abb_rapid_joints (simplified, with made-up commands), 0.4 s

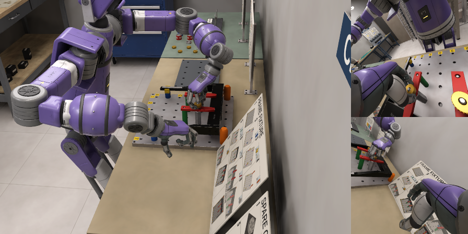R joints 86 102 -78 114 117 -39 -38, 392 -380 164, 14 10 -99, 80 57 17, 62, tips 15 8 124, 23 85 125, 6 85 126, -10 41 66. L joints 103 20 -97 81 125 -76 -87, 413 -17 104, 0 -1 -100, 77 64 0, 22, tips 17 -28 124, 24 -65 125, 6 -65 125, -10 -43 56. Torso joints 494. Base. Camera 557 -1336 924, -15 82 -55, 99 14 -6
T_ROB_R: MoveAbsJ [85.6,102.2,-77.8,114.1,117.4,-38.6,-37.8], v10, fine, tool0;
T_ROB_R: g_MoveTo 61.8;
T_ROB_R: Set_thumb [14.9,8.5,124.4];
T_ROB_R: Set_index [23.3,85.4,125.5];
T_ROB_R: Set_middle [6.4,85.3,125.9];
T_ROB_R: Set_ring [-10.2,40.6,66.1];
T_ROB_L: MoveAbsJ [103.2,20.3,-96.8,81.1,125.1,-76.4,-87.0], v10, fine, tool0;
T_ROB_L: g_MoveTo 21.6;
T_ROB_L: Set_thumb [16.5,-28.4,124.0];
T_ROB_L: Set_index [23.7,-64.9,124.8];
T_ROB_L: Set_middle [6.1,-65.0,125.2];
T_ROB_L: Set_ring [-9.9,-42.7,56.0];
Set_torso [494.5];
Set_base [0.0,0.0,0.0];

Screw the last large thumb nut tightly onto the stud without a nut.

T_ROB_R: MoveAbsJ [85.7,102.3,-77.7,114.2,117.6,-38.7,-37.9], v10, fine, tool0;
T_ROB_R: g_MoveTo 61.5;
T_ROB_R: Set_thumb [14.9,8.3,124.5];
T_ROB_R: Set_index [23.4,85.2,125.5];
T_ROB_R: Set_middle [6.4,85.1,125.8];
T_ROB_R: Set_ring [-10.2,40.6,66.2];
T_ROB_L: MoveAbsJ [105.1,3.7,-100.1,65.2,121.1,-103.2,-128.0], v200, fine, tool0;
T_ROB_L: g_MoveTo 6.2;
T_ROB_L: Set_thumb [16.6,-58.3,112.0];
T_ROB_L: Set_index [21.3,-51.8,120.7];
T_ROB_L: Set_middle [5.6,-48.9,118.1];
T_ROB_L: Set_ring [-9.9,-42.0,55.6];
Set_base [-0.2,0.0,0.0];
